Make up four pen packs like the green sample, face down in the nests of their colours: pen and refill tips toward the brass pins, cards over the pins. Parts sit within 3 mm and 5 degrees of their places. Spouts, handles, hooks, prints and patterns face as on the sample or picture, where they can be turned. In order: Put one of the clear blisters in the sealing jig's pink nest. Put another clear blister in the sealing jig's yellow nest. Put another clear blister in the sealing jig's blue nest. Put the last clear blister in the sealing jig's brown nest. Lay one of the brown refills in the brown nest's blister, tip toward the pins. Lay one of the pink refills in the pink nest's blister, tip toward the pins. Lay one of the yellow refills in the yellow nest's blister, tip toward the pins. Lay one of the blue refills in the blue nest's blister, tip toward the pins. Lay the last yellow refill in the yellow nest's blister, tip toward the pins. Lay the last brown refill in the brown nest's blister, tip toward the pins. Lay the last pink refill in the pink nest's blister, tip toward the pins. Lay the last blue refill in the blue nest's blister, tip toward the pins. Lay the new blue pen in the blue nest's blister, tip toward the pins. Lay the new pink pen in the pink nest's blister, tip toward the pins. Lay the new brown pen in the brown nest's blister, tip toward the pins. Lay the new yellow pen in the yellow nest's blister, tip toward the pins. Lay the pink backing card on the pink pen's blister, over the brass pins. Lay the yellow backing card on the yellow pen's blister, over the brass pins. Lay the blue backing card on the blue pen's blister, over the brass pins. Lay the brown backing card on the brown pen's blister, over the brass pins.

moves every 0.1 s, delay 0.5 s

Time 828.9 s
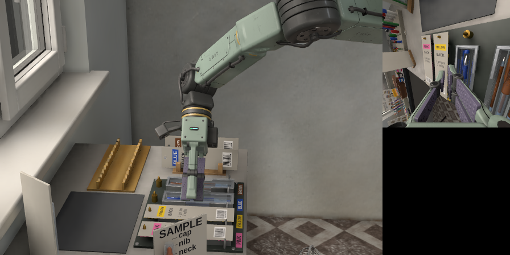C522 R501647514494573432506568573009e549552496

R505499556515500499500
R505501559516500498500
R505501558516500498500e489515507
R504502551514500499500
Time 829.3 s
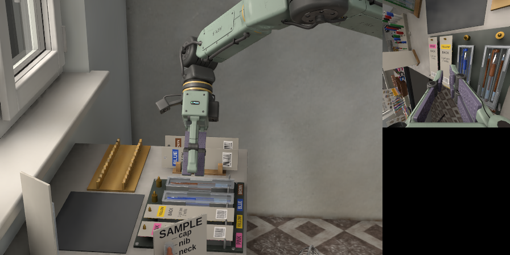C522 R502635521495578437506563577014e552544496

R504504541511500499500
R502506525507500499500
R500508511504500500500
R500506503502500500500
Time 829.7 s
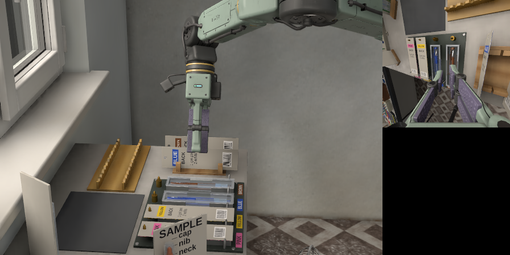C522 R504634544496589455507545589014e550546499

R500503501
hold
hold
hold
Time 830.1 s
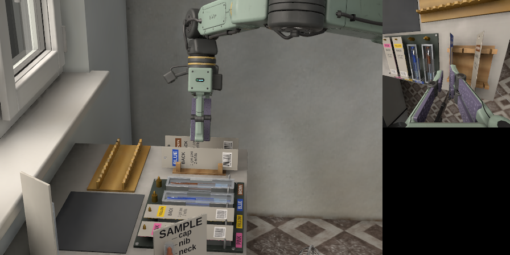C522 R505636559497595468508532594014e546551502

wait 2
R500501499502500500500
R501502498505500500500
R501503497508500499500
R500504498510500499500
R500505498510500499500
